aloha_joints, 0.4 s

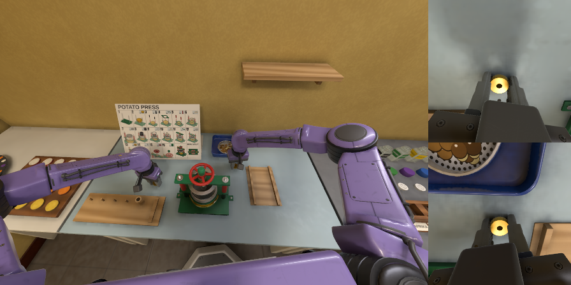R joints 98 32 55 90 -63 -70 69, 523 -165 13, 0 0 -100, 6 -100 0, 27. L joints 97 52 56 105 -73 -73 53, 471 243 13, 0 0 -100, -35 -94 0, 29. Torso joints 756. Base. Head -6 49. Camera 128 -8 669, 66 -7 -75, -11 -99 0
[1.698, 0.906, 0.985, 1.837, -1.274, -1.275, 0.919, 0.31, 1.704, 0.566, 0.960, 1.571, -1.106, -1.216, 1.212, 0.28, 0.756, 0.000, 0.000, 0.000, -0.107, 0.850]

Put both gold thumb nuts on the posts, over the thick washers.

[1.747, 0.926, 0.989, 1.871, -1.232, -1.321, 0.942, 0.20, 1.752, 0.589, 0.968, 1.613, -1.075, -1.257, 1.244, 0.18, 0.755, 0.000, 0.000, 0.000, -0.105, 0.850]
